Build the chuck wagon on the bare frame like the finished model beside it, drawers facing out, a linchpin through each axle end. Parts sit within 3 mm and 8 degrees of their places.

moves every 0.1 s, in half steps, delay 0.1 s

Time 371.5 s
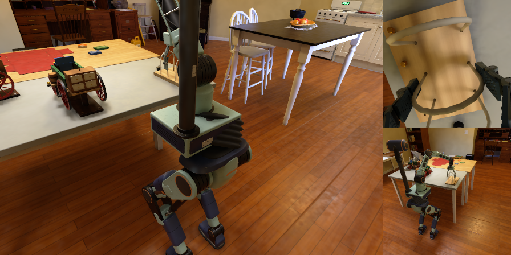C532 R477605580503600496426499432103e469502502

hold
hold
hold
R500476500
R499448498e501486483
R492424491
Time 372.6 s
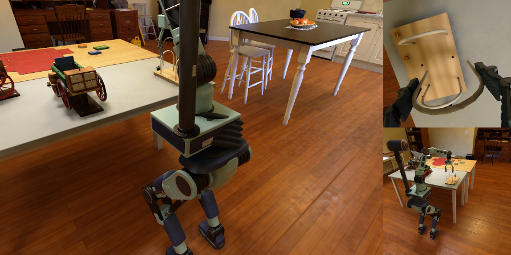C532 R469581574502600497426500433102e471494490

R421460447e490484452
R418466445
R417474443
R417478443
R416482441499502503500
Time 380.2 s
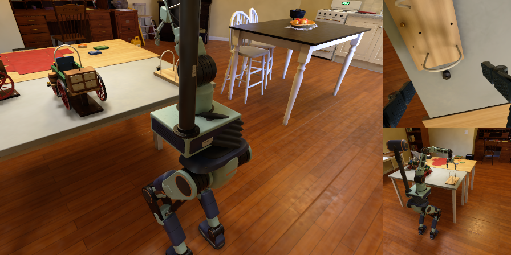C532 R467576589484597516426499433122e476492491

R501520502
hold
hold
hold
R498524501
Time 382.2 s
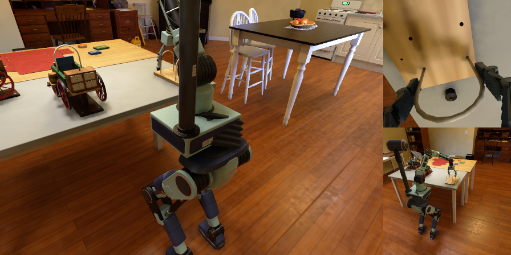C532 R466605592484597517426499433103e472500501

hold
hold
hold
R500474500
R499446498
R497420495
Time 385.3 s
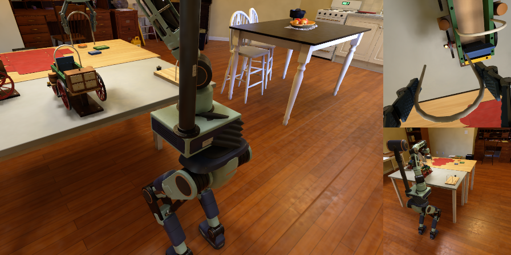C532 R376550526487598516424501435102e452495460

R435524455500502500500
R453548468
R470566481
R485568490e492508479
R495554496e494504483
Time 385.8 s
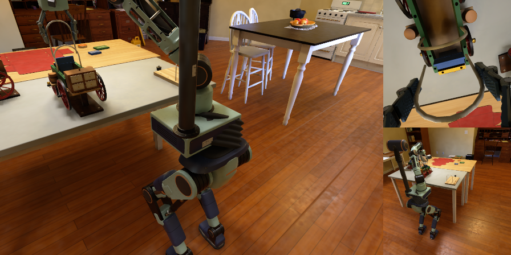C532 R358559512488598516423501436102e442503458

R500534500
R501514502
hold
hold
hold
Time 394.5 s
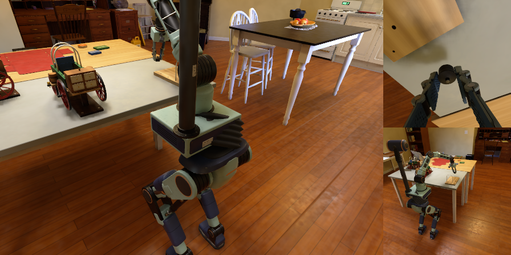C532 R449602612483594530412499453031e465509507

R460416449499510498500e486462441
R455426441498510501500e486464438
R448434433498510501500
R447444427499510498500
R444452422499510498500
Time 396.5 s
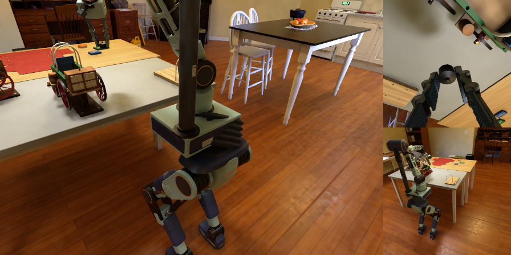C532 R399561517498594534400501492031e466487437

R471502394500510500500
R474504394500510500500
R477508392499510498500e501516448
R479512396497510499500e500520449
R482516408500510500500e501518455
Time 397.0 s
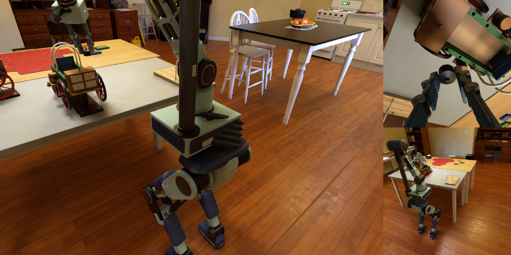C532 R392562488502594535400501502031e468490424

R487520419500508500500e501516462
R491524447500506500500
R495522473
R499512491
hold
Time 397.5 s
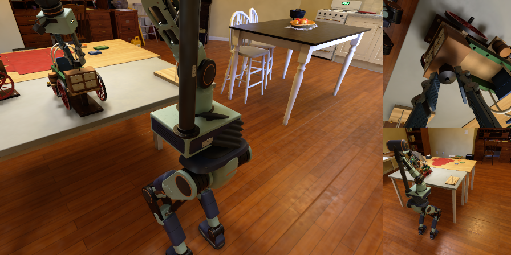C532 R390568473504594535400501508031e468494414

R501500502
hold
hold
R500504500500502500500
R498510501
R498516501
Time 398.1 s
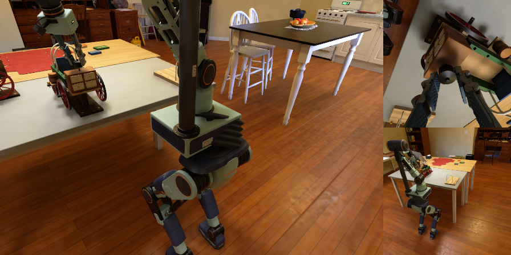C532 R390568473504594535400501508031e468494414

R500516500
R499516498
R499514498
R500508500
hold
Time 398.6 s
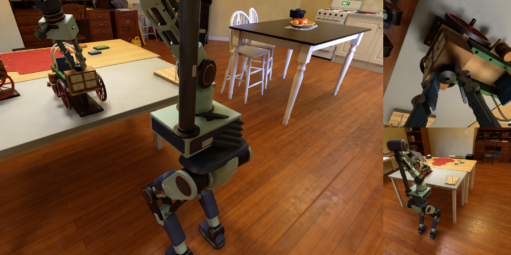C532 R390572473504594535400501509031e467495413

hold
R500502500500500500514
hold
hold
hold
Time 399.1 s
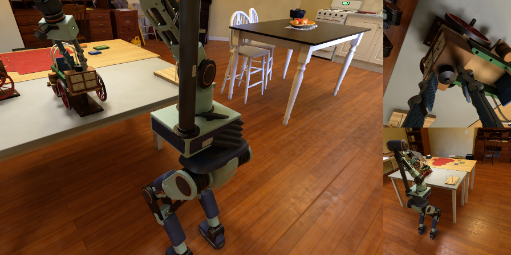C532 R390573473504594535400501509045e466495413

R501488497
R499464494
R501454502
R503462521
R510478548499498498500
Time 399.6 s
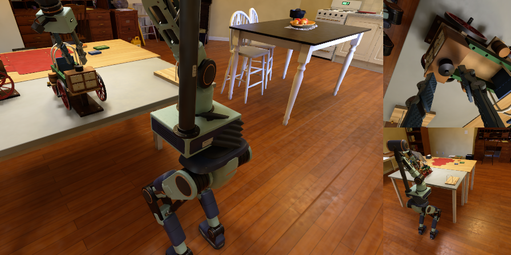C532 R390566473504594535400500509045e468494415

R514486571497496499500
R519492586496494498500
R524494598496490498500
R529496602493486497500e493486551
R535498605493484497500
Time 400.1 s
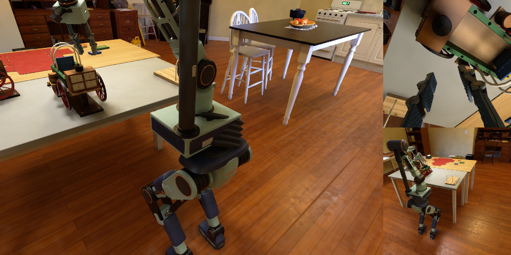C532 R394562495503595532400503502045e467490425

R536500599493484497540
R544500600493484497540
R548498595493484497540
R556500593493482497540
R561502589493482497540
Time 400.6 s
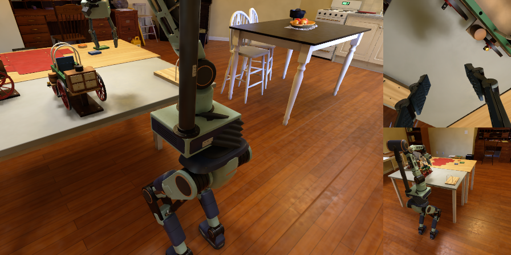C532 R406562522502597525401506486076e466487441

R567502584493482497539e505496546
R571502579493482497500e505498544
R578504575493482497500e511496545
R583506569493482497500e513496546
R588506564493482497500e516496542
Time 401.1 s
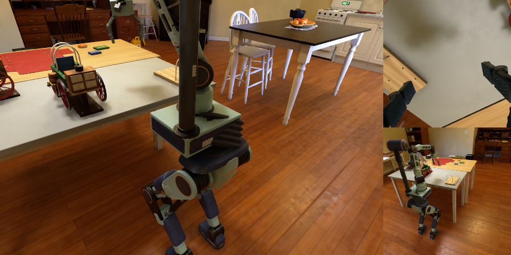C532 R425563545501598518405506469122e467485455

R592508557492482498500e518498541
R596510552493482500500e518498538
R597512545495482499500
R598512535493482497500
R600516531493484497500
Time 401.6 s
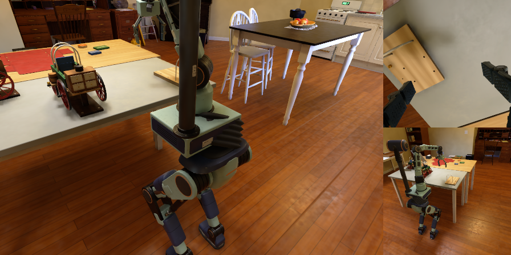C532 R451566559499599510412505452122e472485466

R602520525495484499500
R601524521495484499500
R601528516495484499500
R596536512495484499500
R582544509495486499500e503510533
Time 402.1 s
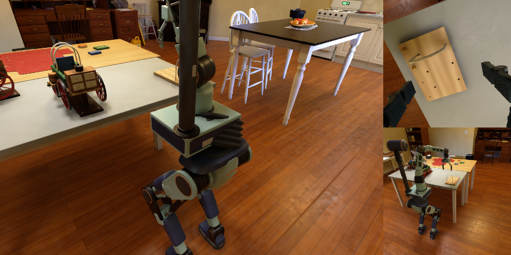C532 R479573565499600504421501439122e478485476

R557544505497490499500e496510528
R533538504497492499500
R513526499
hold
R500502500
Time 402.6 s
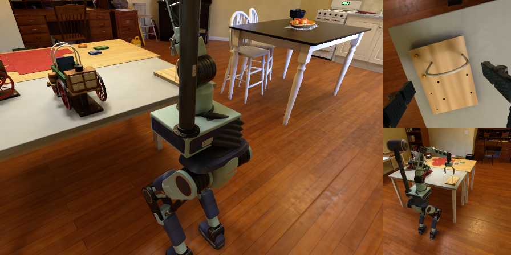C532 R490582566498600501426499433122e479487483

hold
hold
R500524500500498500500
R502550499503498501500
R502564499
R500564500
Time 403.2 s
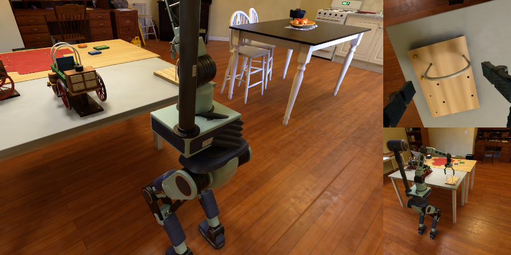C532 R490586566498600501426499432122e478488484

R500564500
R498560501
R500542500
R500524500
R500512500
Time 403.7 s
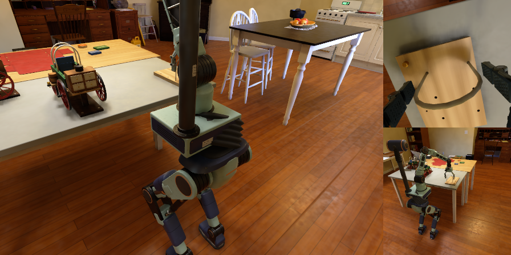C532 R490604566498600502426500432122e475491490

hold
hold
R500498500501500502470
hold
hold
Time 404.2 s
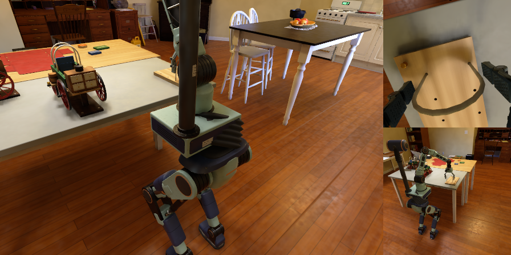C532 R490605566498600502426500432122e475492490

hold
hold
hold
hold
hold
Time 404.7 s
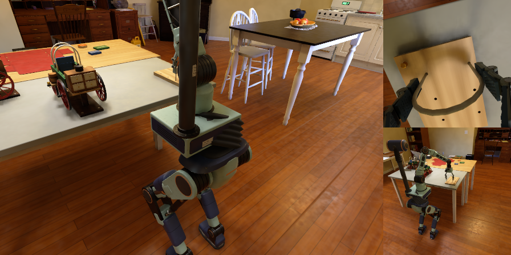C532 R490605566497600502426500433102e475492490

R500476500e498496489
R499448498
R488422496
R473410493
R451414485
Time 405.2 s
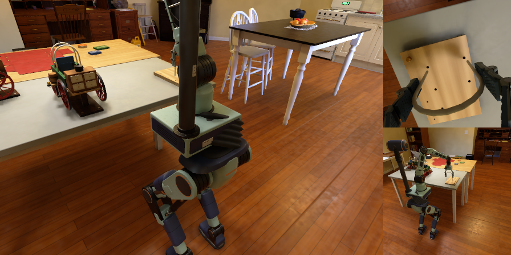C532 R488592566497600503426500433102e477489485

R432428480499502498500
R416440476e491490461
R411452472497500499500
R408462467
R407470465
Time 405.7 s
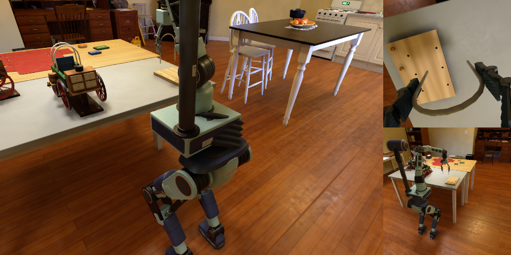C532 R468575559499600502426501433102e477484473

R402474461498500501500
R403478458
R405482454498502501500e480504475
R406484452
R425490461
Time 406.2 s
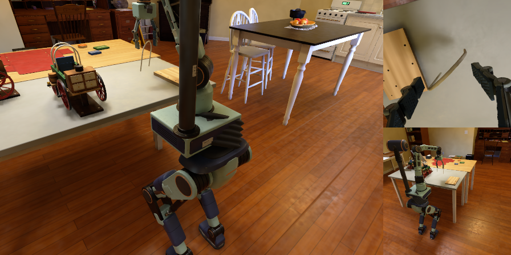C532 R444569549499600502425500434092e474484466

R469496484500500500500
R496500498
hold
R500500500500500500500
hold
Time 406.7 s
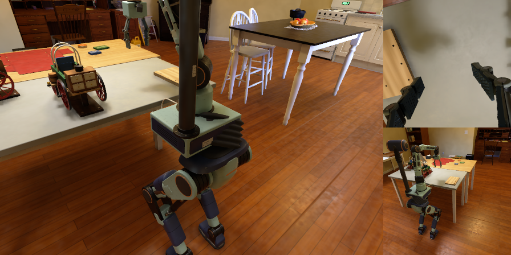C532 R435567544499600502425501434092e472484464

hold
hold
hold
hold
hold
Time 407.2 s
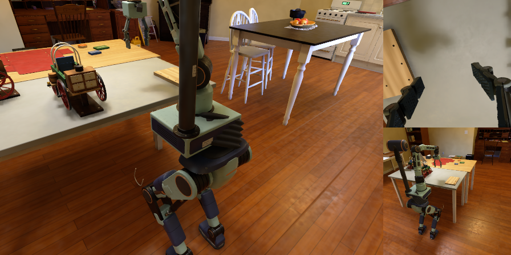C532 R435567544499600502425501434092e472484464

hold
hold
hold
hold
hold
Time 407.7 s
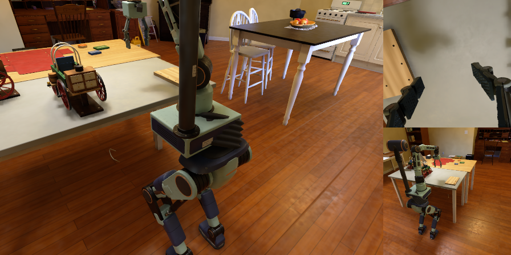C532 R435567544499600502425501434092e472484464

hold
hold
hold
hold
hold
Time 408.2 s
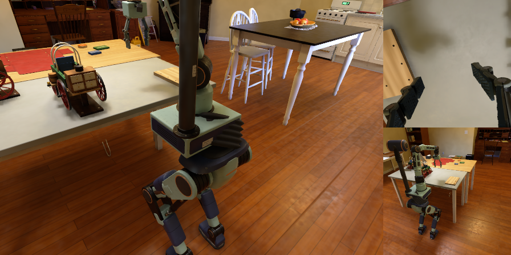C532 R435567544499600502425501434092e472484464

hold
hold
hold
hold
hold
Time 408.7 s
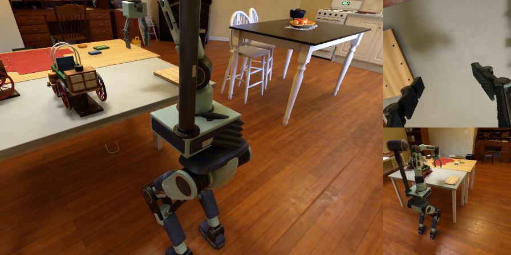C532 R435567544499600502425501434092e472484464

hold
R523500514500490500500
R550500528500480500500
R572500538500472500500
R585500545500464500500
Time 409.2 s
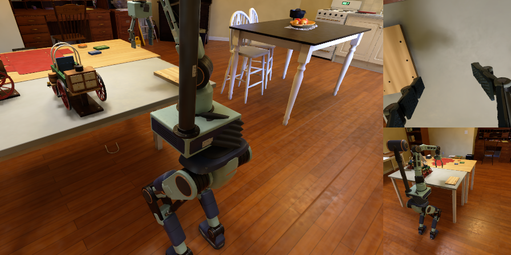C532 R442567548499600502432501427092e474484465

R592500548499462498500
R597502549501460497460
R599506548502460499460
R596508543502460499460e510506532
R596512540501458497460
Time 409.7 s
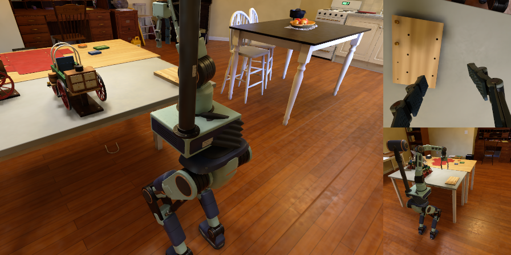C532 R465568560499600501460500408078e480484473

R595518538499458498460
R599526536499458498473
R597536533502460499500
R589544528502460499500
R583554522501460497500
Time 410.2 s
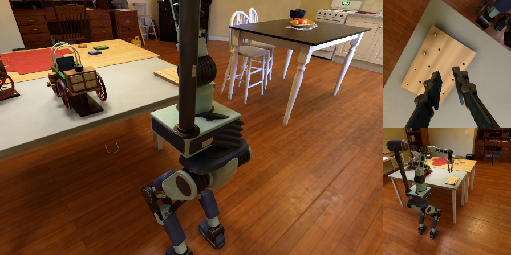C532 R494575571499600500501500400024e484487485

R575570520501458497500
R563582516499458498500
R544586511499462498500e504522542
R529584506502466499500e500520535
R514566501502474499500
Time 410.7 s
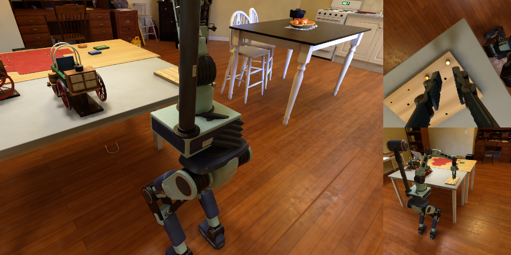C532 R511596576499600498538499408024e487492498

R504542500502482499500
R502520499
R500506500
R500500500500500500500
hold
R498504501
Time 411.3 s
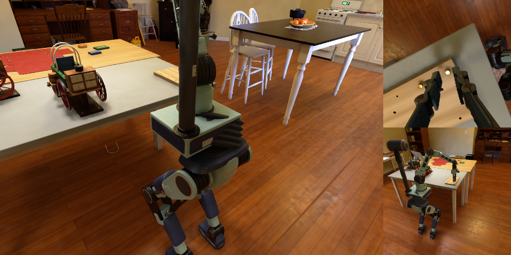C532 R512605576500600499548499412024e488495502

R500524500
R500542500
R500544500
R500532500
R500516500
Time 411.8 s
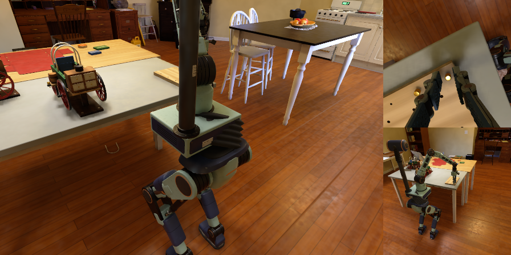C532 R512613576500600499548499412024e487497505

hold
hold
R500500500500500500476
hold
hold
hold
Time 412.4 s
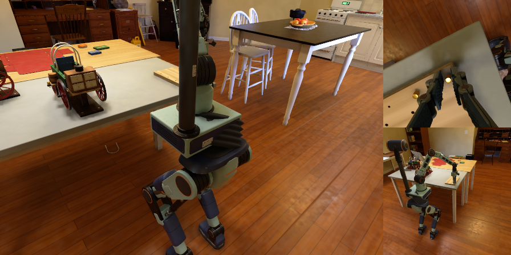C532 R512614576500600499548499412012e487498506

hold
hold
hold
hold
R499476498
R496452498
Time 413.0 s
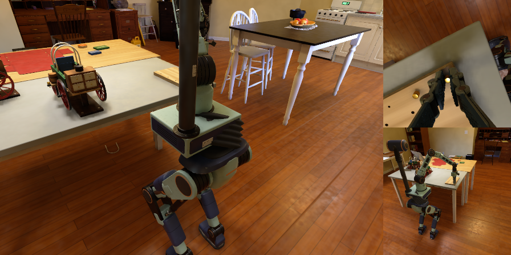C532 R512614576500600499548499412010e487498506

R483438494500498500500
R463438489e488478461
R435442481500498500500e478476452
R413452471500498500500
R402464465499496498500
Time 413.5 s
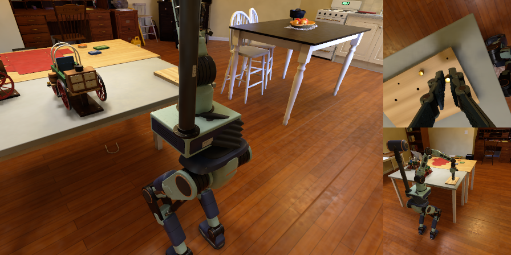C532 R504599573500600499549500413010e486491496

R400474462498496501500
R399482460498496501500
R402484457498496501500
R399486453498494501500
R405488450e488490461
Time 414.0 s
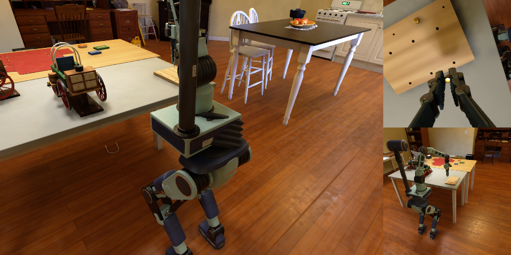C532 R476591562501600499553499415010e482486482

R403492444500496500500e488490461
R407494442500494500500e493492465
R407494439e494494466
R410494435498496501500e496494470
R415496432498494501500e497494472
